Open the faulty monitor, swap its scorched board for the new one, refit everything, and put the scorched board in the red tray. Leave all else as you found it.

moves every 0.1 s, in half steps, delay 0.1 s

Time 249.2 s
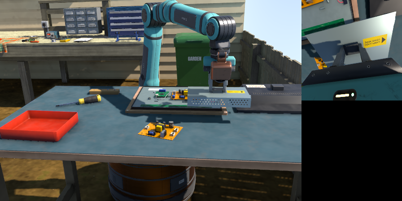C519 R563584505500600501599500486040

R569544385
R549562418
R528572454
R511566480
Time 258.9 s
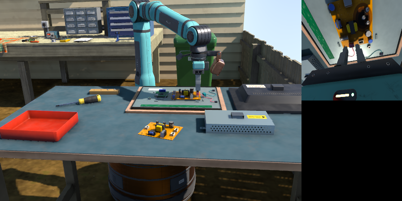C519 R548597557500600500514500599023

R500524502
hold
R498504502
hold
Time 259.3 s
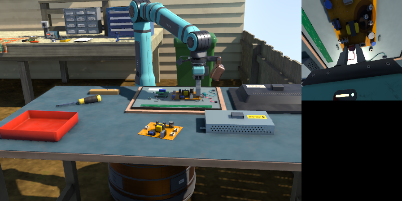C519 R549601556500600500514500599023

hold
hold
R498498502500500500476
hold
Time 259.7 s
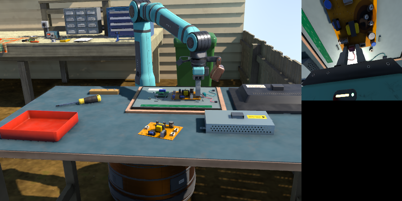C519 R549601556500600500514500599016

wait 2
R498496502
R498492502
R498486502
R500480502
R500476502
R498476502
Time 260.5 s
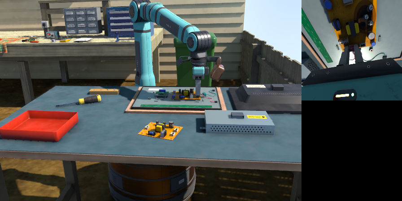C519 R549600556500600500514500599016

hold
hold
hold
R504498499500492500500
R507498495498480500500
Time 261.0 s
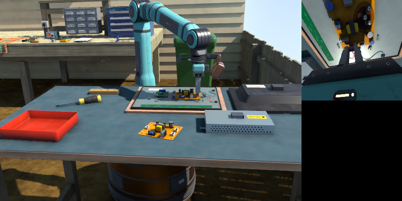C519 R548598556500600500514500599016

R515498488498464500500
R520498482500450500500
R525498479500440500500
R528498477500434500500
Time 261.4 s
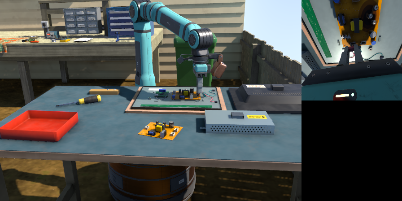C519 R551598554500600500494500600016

R529496477500432500500
R527500479500436500500
R520508483501448498500
R513518488501462498500
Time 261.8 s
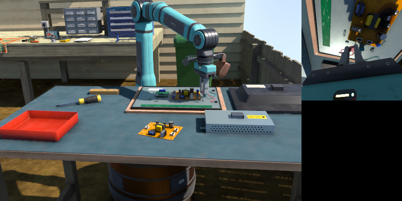C519 R556599550500600500459500591016

R507526495
R504528497500490500500
R500520500
hold
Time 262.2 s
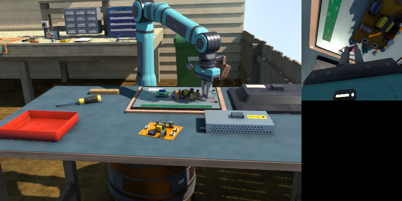C519 R557603549500600501448500585016

hold
hold
hold
R498498503500498500510
R498498503500498500508
